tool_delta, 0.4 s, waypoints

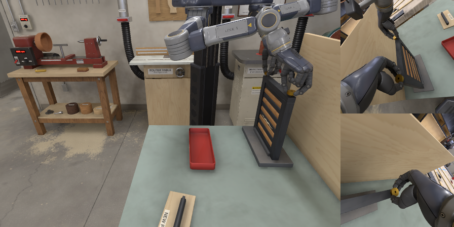R 403 263 638, 0 100 0, 73 0 -69, 19, tips 16 27 124, 24 61 125, 6 60 125, -10 40 60, -21 39 54. L 416 264 860, 0 100 0, -21 0 98, 19, tips 14 -27 124, 24 -60 125, 6 -62 125, -10 -40 59, -21 -40 53. Base. Camera 578, -1 47 88, 100 3 0

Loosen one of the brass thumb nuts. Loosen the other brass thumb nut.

R500500500500500418485t500518495i498490497m500491496r500501497l500501498 L499501500499500418485t503481495i498510496m500509496r500499498l500498498 B500500500
